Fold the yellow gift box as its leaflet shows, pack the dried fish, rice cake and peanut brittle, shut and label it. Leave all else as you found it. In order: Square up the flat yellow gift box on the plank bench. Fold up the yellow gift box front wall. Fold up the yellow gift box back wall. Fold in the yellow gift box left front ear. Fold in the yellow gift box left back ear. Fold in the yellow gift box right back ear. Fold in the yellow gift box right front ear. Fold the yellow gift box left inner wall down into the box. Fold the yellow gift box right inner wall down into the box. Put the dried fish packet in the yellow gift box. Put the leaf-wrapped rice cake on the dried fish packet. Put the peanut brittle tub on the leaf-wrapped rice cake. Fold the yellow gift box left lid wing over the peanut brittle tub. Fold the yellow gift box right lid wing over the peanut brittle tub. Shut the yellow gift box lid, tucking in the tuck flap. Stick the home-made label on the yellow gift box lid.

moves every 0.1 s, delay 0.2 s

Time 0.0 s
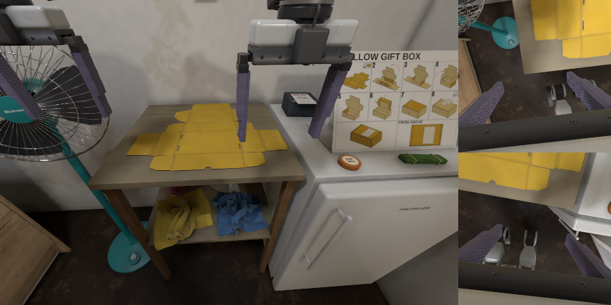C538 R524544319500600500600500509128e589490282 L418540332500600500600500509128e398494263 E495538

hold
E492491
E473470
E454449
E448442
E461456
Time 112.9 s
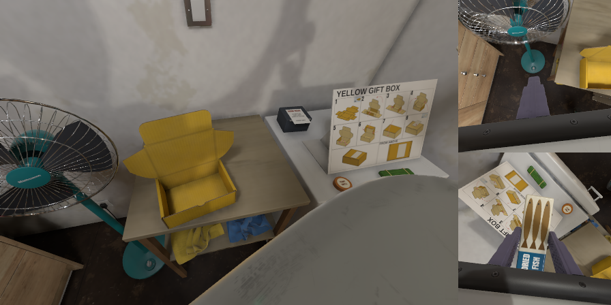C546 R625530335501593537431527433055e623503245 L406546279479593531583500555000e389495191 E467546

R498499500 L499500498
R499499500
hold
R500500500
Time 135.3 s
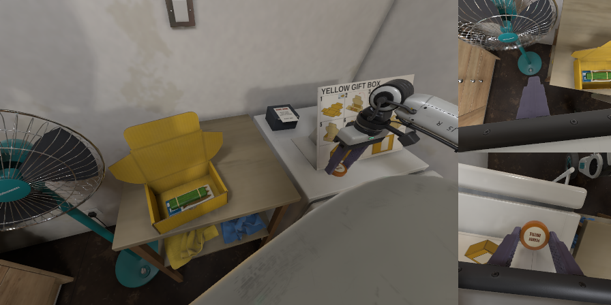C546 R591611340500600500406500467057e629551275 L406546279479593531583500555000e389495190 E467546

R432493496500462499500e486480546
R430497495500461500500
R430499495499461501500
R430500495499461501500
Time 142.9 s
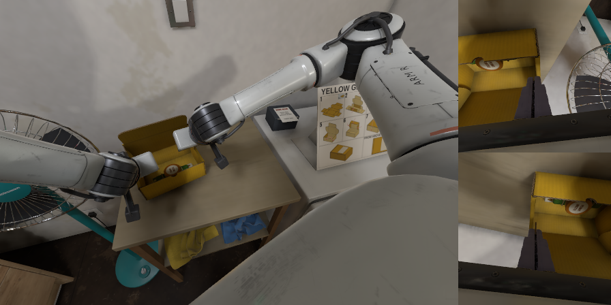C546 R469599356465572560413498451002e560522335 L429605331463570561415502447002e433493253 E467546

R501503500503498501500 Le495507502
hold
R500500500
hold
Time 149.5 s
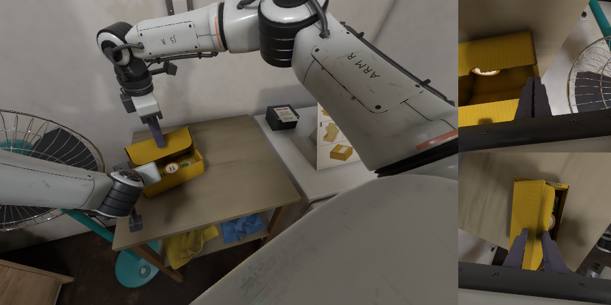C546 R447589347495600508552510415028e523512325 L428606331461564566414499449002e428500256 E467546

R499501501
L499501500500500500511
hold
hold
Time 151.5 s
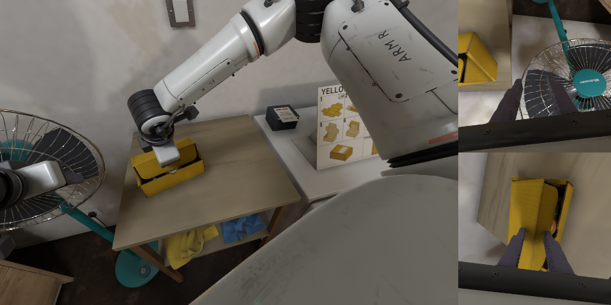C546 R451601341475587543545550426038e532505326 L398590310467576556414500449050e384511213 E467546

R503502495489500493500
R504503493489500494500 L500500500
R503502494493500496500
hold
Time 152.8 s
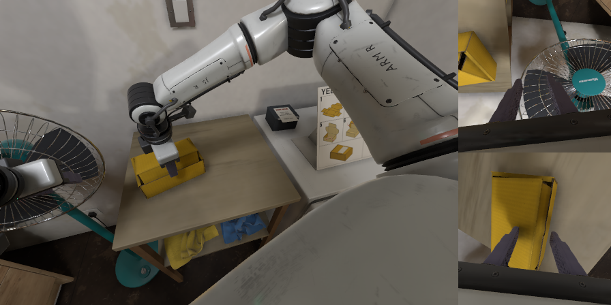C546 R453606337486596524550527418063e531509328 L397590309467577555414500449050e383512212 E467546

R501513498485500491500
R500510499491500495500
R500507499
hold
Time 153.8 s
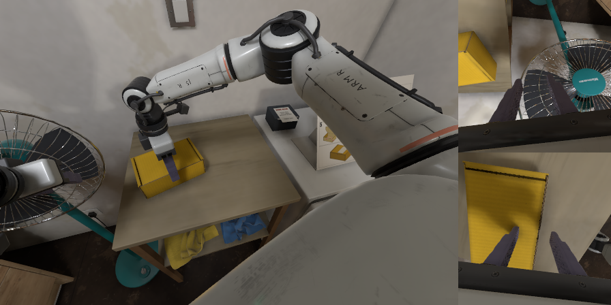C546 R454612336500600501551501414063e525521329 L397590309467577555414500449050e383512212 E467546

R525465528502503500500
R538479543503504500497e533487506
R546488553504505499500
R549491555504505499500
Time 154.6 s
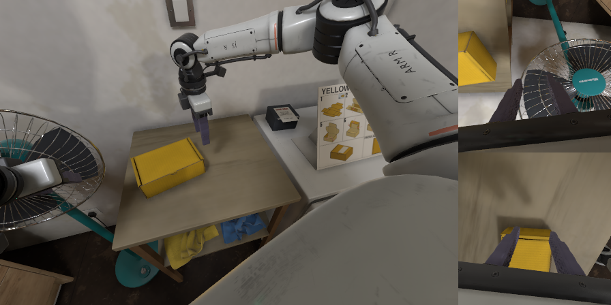C546 R480596365501600508543507410060e549514332 L397590309467577555414500449050e383511212 E467546

R568500533515518498500e552505494
R569501530517520498500e551513493
R570501529517520498500e549519491
R570501529517520498500e545519488
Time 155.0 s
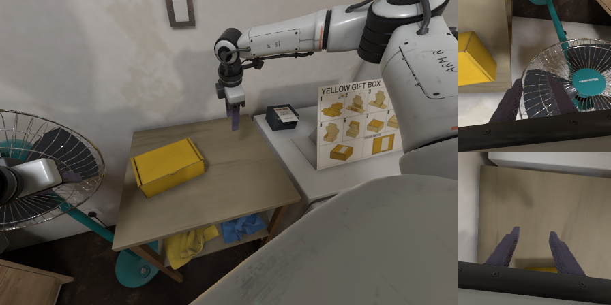C546 R508595383505597525524523406060e569514331 L397590309467577555414500449050e383511212 E467546

R568501528517519498500
R564502526516518498500
R556502524514516499500e525517489
R548504520511514499500
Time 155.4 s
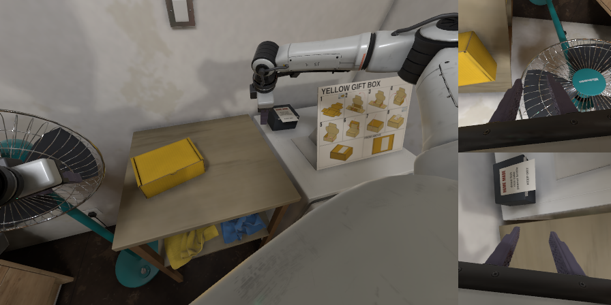C546 R538595395518587545497547412060e589522326 L397590309467577555414500449050e383511212 E467546

R529503511507508499500
R509501503503503499500
hold
hold
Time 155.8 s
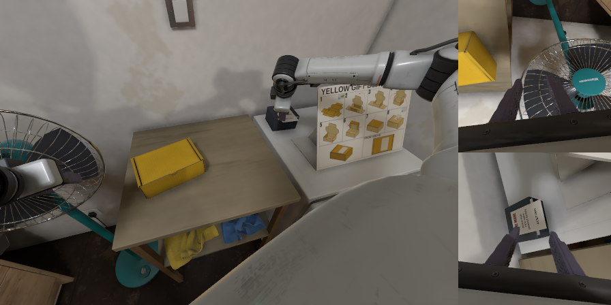C546 R558597403528579555481560423060e598528322 L397590309467577555414500449050e383512212 E467546

R502513507500499500500
R505526513500498500500
R506528514
R506523513
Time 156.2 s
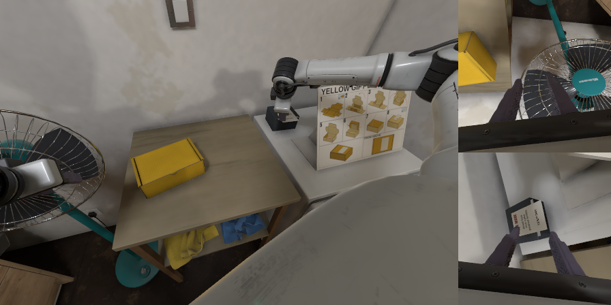C546 R558599405529578555481561423060e597528323 L397590309467577555414500449050e383512212 E467546

R506519513
R505515512500499500500e495510504
R503503507499498499500
R500490502499497498493
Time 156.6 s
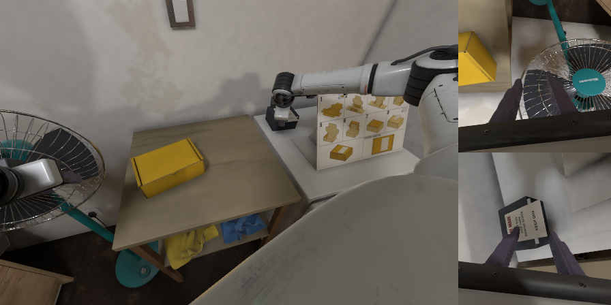C546 R561610411528578555482561423060e594531325 L397590309467577555414500449050e383512212 E467546

R498486500499496498500
R498491500498495497481
R499494501498493495500
R500497503497491493483
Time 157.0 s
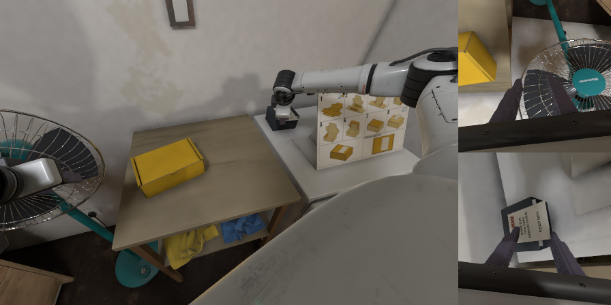C546 R561608412528579555487560421054e594532325 L397590309467577555414500449050e383511212 E467546

R501499502496490492500
R502499501496489492486
R503500500497491494500
R504502499498493495490
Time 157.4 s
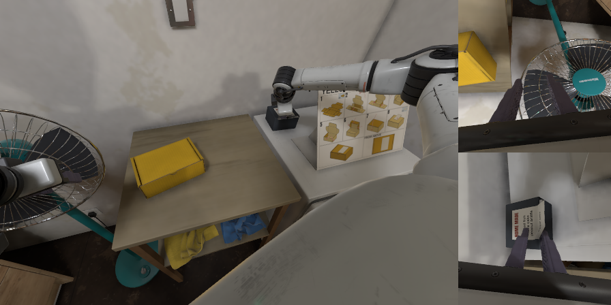C546 R561606413528579555503557418024e594531325 L397590309467577555414500449050e383511212 E467546

R504503499499496497500
R504502501
R503503501500500500500
hold
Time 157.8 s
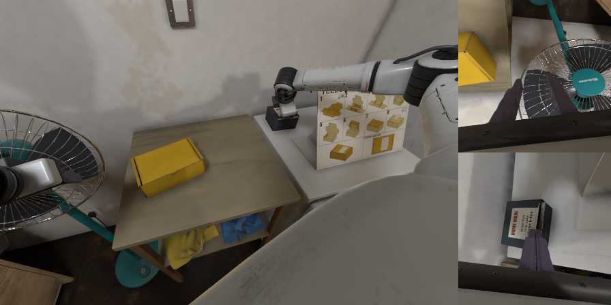C546 R562606412528579555516553417000e595531325 L397590310467577555414500449050e383511212 E467546

hold
R499487503 L486500485
R498473507 L475500473
R498464507 L481500478
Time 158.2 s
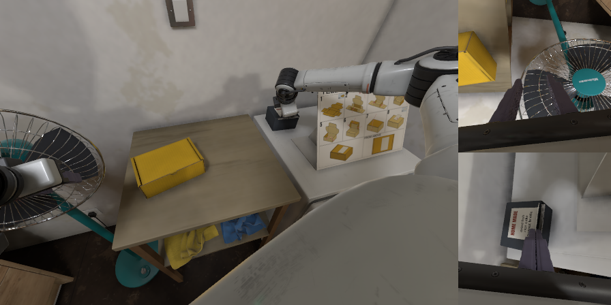C546 R563607412528578555516553417000e595531325 L397590309467577555414500449050e383511212 E467546

R496465504
R489465498500499500500e497486500
R476465490499497500500e495485501
R459475479499495499500e490488504
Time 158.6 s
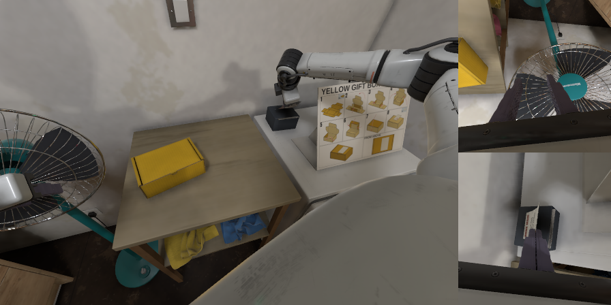C546 R562593415528578555516553417000e595528324 L391590302467577555414500449050e380514201 E467546

R446490471499494499500
R441497469499493499500
R441499468499493499500
R441500467498493500500e469489511
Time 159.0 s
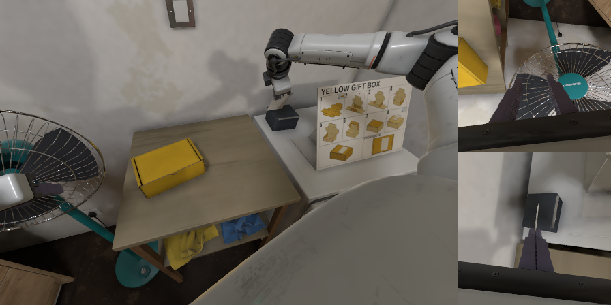C546 R545583406524579556522552418000e591523326 L391590302467577555414500449050e380514201 E467546

R440500467498493500500
R440499468498493500500
R440500467498493500500
R440499468499493500500
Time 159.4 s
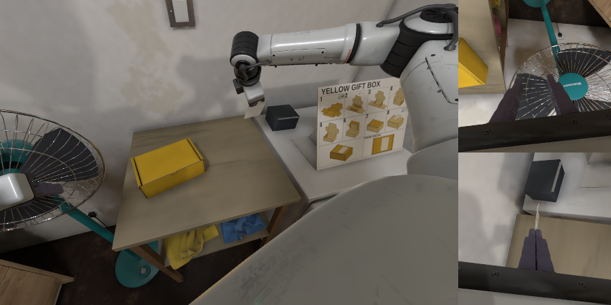C546 R519582392519580557531550420000e578519331 L391590302467577555414500449050e380514201 E467546

R441500468499493499500e452492503
R440501469499494500500e448493500
R439502471499496500500e446497497
R439504471499497500500e443502494
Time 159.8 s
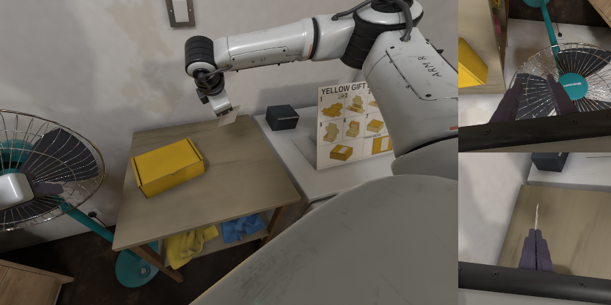C546 R493582377514581557540548422000e558516333 L391590302467577555414500449050e380514201 E467546

R440506472499497500500e443503489
R443505474e448506486
R447505476500498501500e451507483
R451504478500498501500
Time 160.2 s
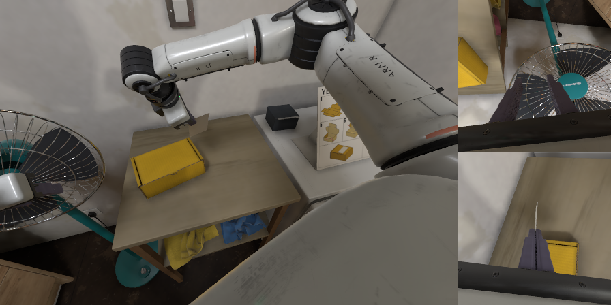C546 R467584365512581557544547424000e533515330 L391590302467577555414500449050e380514201 E467546

R457503480500498501500
R474502488
R492501496500499500500
hold
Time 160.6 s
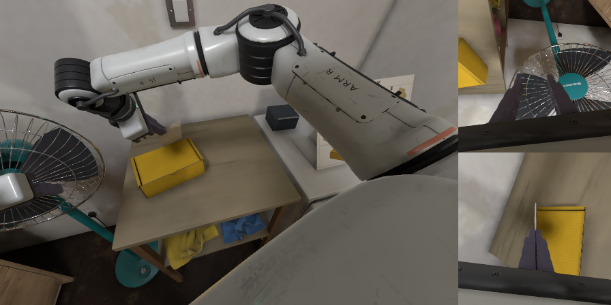C546 R446586354510582557545547424000e513519322 L391590302467577555414500449050e381514201 E467546

R501500501
hold
hold
hold
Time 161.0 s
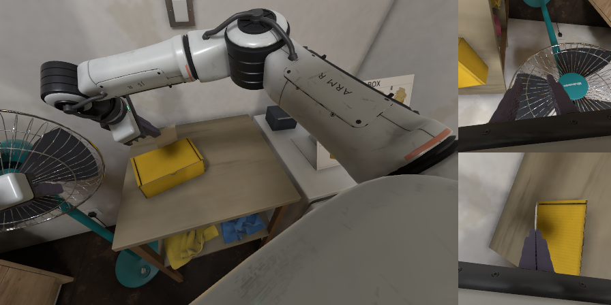C546 R443586353510582557546547425000e511519321 L391590302467577555414500449050e380514201 E467546

R500500501
hold
hold
hold
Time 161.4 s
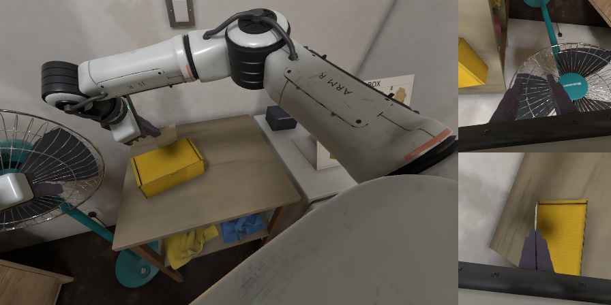C546 R443586354510582557546547425000e511519321 L391590302467577555414500449050e380514201 E467546

R503509493
R506519485
R509524481
R510525481
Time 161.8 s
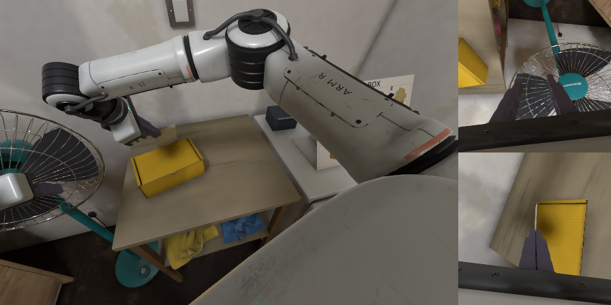C546 R444587353510582557546547425000e511520321 L391590302467577555414500449050e380514201 E467546

R510528484
R508528487
R504523492
R501516496
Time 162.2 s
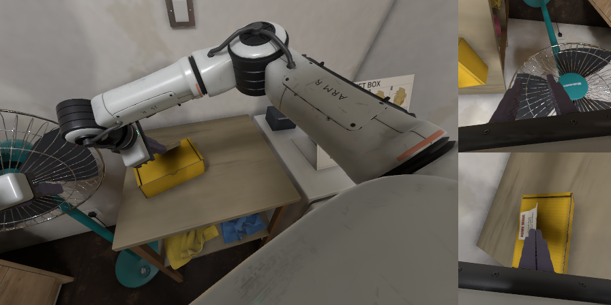C546 R448599345510582557546547425000e512524323 L391590302467577555414500449050e380514201 E467546

R500512499
R500509500
R500505500
hold
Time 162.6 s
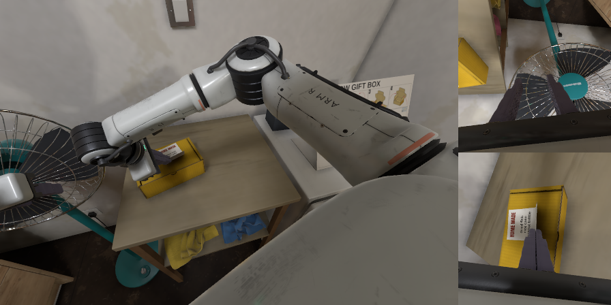C546 R449607343510582557546547425000e512528323 L391590302467577555414500449050e380514201 E467546

hold
hold
hold
R500501500
R500499500499499500517
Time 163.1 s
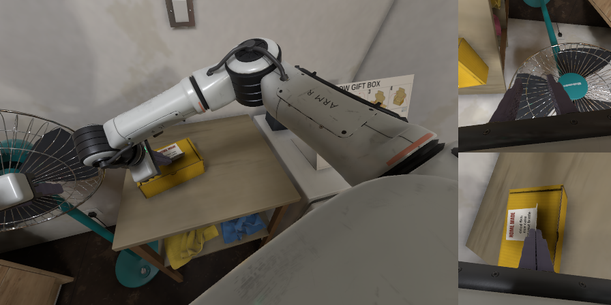C546 R449607343510581557546548425000e511528323 L391590302467577555414500449050e380514201 E467546

hold
hold
hold
R500499500
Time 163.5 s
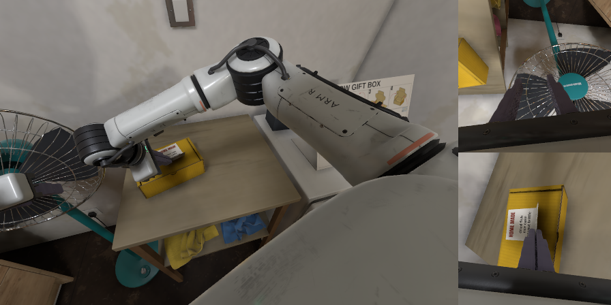C546 R449607343509582557547547425012e512528323 L391590302467577555414500449050e380514201 E467546

hold
hold
hold
hold
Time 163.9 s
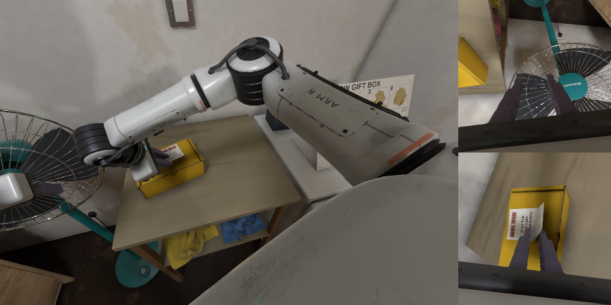C546 R449607343509582557547547425017e512528323 L391590302467577555414500449050e380514201 E467546

R498498490
R497496481
R496493479
R497490482
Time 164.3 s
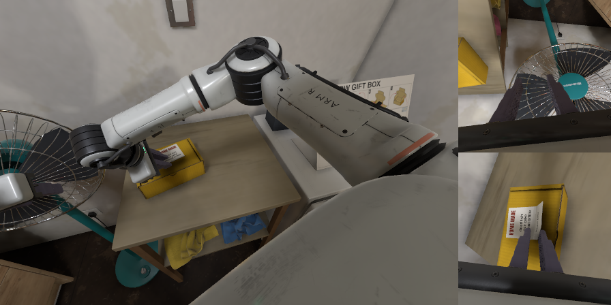C546 R449606340509582557547547425017e511527323 L391590302467577555414500449050e380514201 E467546

R499486490
R500483498
R500488502
hold
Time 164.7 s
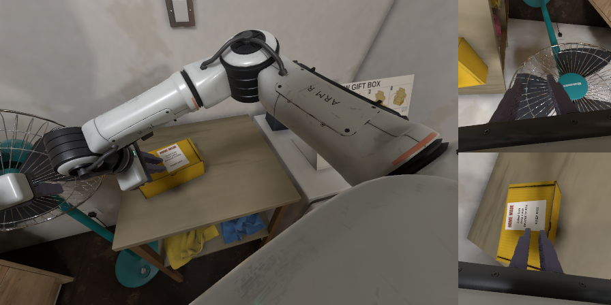C546 R448601334509582557547547425017e509525321 L391590302467577555414500449050e380514201 E467546

hold
hold
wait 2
R509508512500500500492
R519516524500500500483
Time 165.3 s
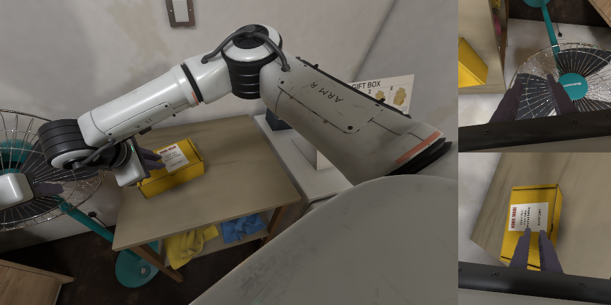C546 R448599334509582557547547425017e510523321 L391590302467577555414500449050e380514201 E467546

R523519530
R521518527
R512516516
R504514503
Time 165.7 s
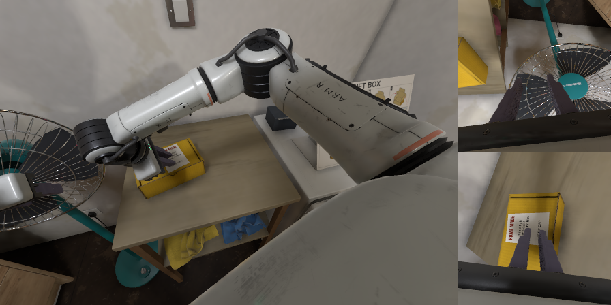C546 R454604342509582557547547425011e516526325 L391590302467577555414500449050e380514201 E467546

R500508499
hold
hold
R499502499
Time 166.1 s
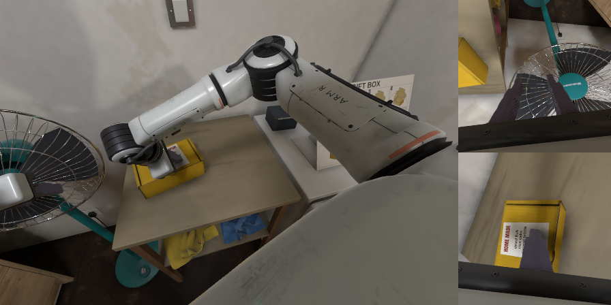C546 R457610347509581557547547425000e519528327 L391590302467577555414500449050e380514201 E467546

R498496503
R495490509
R488491518
R484497522
R489506514
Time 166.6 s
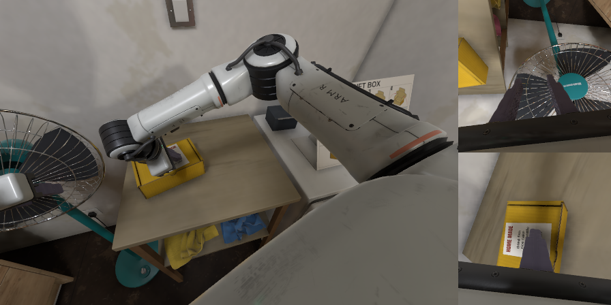C546 R456608348509582557547547425000e519527327 L391590302467577555414500449050e380514201 E467546

R496511503
R500508498
R500503499
hold
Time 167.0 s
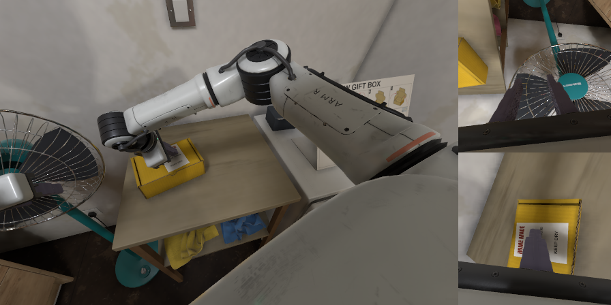C546 R452609354510582557547547425000e516529326 L391590302467577555414500449050e380514201 E467546

R500502500
R498496503
R495490509
R489491518
R485498521
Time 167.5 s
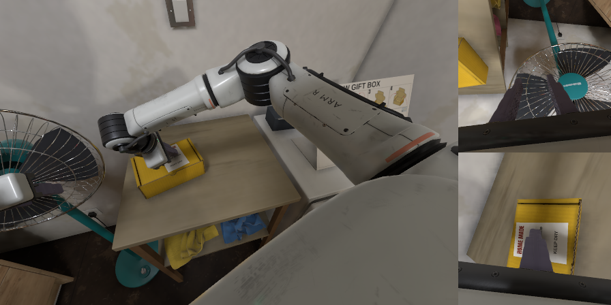C546 R452609355509582557547547425000e516529326 L391590302467577555414500449050e380514201 E467546

R489506513
R495511503
hold
R500503500
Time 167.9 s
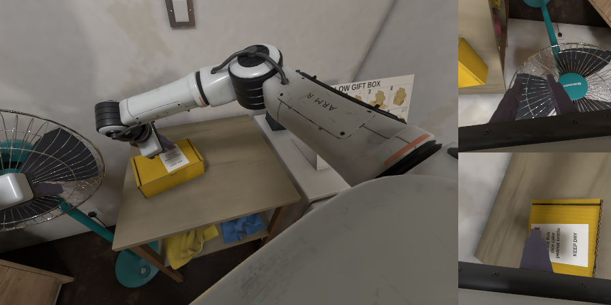C546 R447607362510582557547546425000e513531324 L391590302467577555414500449050e381514201 E467546

hold
hold
hold
R509481498500500500510
R520461496500500500532
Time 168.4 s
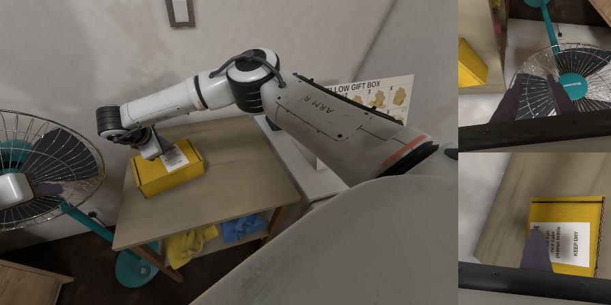C546 R446609362509582557547547425000e512532324 L391590302467577555414500449050e380514202 E467546

R535459492
R548470486499501500540
R554476485499501500535
R556478484500500500540
